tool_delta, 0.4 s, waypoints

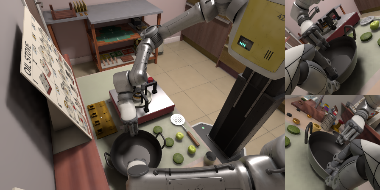R -35 643 430, 4 98 -20, 18 -20 -96, 0, tips 17 42 134, 27 58 136, 8 58 135, -11 44 66. L 0 643 239, -3 98 20, 18 20 -96, 0, tips 17 -42 134, 25 -58 136, 10 -58 135, -11 -44 66. Base. Camera 699, 1 69 72, 100 -1 0

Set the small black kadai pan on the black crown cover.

R500498498500500500500t503526489i495485494m498488493r500501495 L500501497500500500500t503474489i497515494m496514493r500498495 B500500500
